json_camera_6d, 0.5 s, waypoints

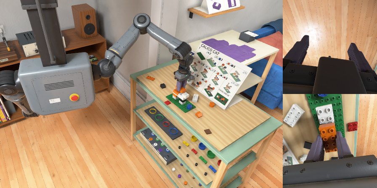R 254 -40 1427, -3 79 62, -82 34 -46, 30. L -766 11 1803, -2 78 62, 95 -17 26, 94. Base. Camera 1755, 2 -78 -62
{"right": {"position": [0.254, -0.040, 1.427], "rotation": [0.574, 0.518, -0.634, -0.819, 0.337, -0.465], "gripper": 0.030}, "left": {"position": [-0.766, 0.011, 1.803], "rotation": [-0.308, -0.600, 0.738, 0.951, -0.174, 0.255], "gripper": 0.094}, "base": [0.000, 0.000, 0.000]}

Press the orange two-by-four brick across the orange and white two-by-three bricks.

{"right": {"position": [0.253, -0.026, 1.437], "rotation": [0.574, 0.518, -0.635, -0.818, 0.337, -0.465], "gripper": 0.019}, "left": {"position": [-0.766, 0.011, 1.803], "rotation": [-0.308, -0.600, 0.738, 0.951, -0.174, 0.256], "gripper": 0.094}, "base": [0.000, 0.000, 0.000]}
